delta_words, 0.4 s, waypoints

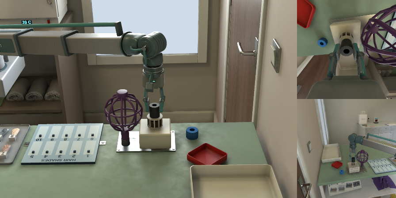R -4 756 1373, 0 100 0, -100 0 10, 34. Camera 899, -2 47 88, 100 3 0

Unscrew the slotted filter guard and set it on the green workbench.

R right 1 up 3 away 1 ccw 35 close 34
